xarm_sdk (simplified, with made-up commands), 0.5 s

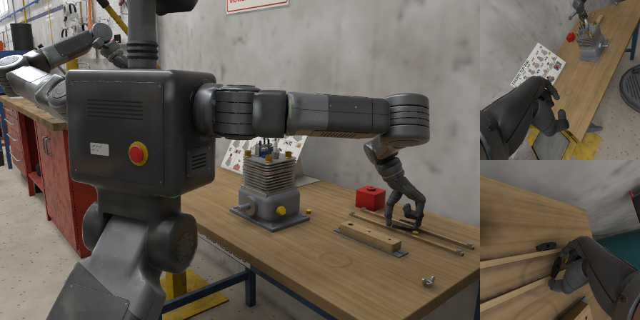R 454 -522 781, -20 10 -97, 31 -94 -16, 37, tips 15 11 124, 15 82 125, 6 44 75, -10 40 66, -21 39 60. L 412 361 1114, 0 0 -100, -50 87 1, 12, tips 17 -28 106, 17 -67 108, 6 -43 74, -10 -40 66, -21 -39 59. Base. Camera -688 -572 1233, 87 42 -24, 44 -90 -1
right.set_servo_cartesian([454.2, -521.5, 780.7, -170.7, 9.0, 19.8])
right.set_gripper_position(327)
right.move_thumb(15.2, 10.9, 124.3)
right.move_index(14.6, 81.7, 125.4)
right.move_middle(6.2, 43.8, 74.7)
right.move_ring(-10.2, 39.8, 66.4)
right.move_little(-21.3, 39.0, 59.6)
left.set_servo_cartesian([411.8, 361.3, 1114.0, 179.7, 0.0, -150.1])
left.set_gripper_position(108)
left.move_thumb(17.2, -27.7, 106.1)
left.move_index(17.2, -66.8, 108.0)
left.move_middle(6.3, -43.0, 73.7)
left.move_ring(-10.1, -40.1, 66.0)
left.move_little(-21.3, -39.3, 59.2)
base.move(0.0, 0.0, 0.0)

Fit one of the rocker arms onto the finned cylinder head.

right.set_servo_cartesian([454.4, -521.1, 780.3, -170.6, 9.0, 19.9])
right.set_gripper_position(150)
right.move_thumb(15.2, 16.1, 124.3)
right.move_index(14.9, 75.9, 125.4)
right.move_middle(6.2, 43.7, 74.7)
right.move_ring(-10.2, 39.8, 66.5)
right.move_little(-21.0, 39.0, 59.6)
left.set_servo_cartesian([411.9, 361.3, 1114.0, 179.7, 0.0, -150.1])
left.set_gripper_position(109)
left.move_thumb(17.1, -27.6, 106.1)
left.move_index(17.5, -66.1, 107.9)
left.move_middle(6.3, -43.4, 73.4)
left.move_ring(-10.2, -40.6, 65.3)
left.move_little(-21.3, -39.7, 58.9)
